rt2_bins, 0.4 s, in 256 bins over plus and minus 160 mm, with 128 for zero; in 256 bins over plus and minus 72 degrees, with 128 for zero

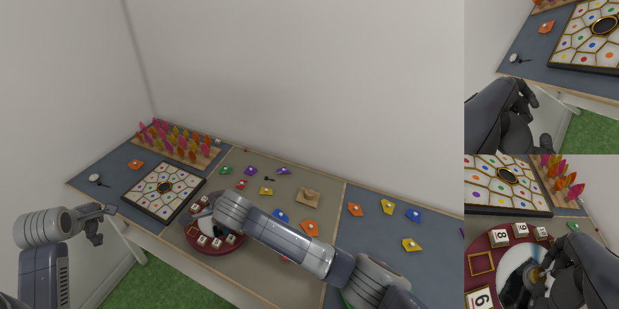R 483 95 816, 3 2 -100, 92 40 3, 11, tips 17 27 106, 18 63 108, 6 43 73, -10 40 65, -21 39 59. L 385 413 839, 0 0 -100, -86 -50 0, 25, tips 16 -19 106, 16 -75 107, 6 -44 74, -10 -40 66, -21 -39 60. Base. Camera 116 -12 1413, 74 12 -66, 14 -99 -2

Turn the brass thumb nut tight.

0 127 128 128 127 128 104 255 129 132 127 128 124 127 128 128 126 128 129 127 128 129 126 128 128 128 128 128 128 187 128 128 128 128 128 128 128 128 128 128 128 128 128 128 128 128 128 128
